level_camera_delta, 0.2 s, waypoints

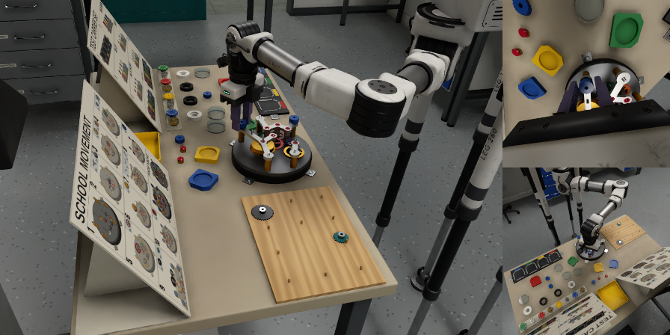R 1 615 992, 0 100 0, 63 0 77, 31. Base. Camera 702, 3 61 79, 100 -4 0

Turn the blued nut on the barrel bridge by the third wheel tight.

R500500500500437500500 B500500500
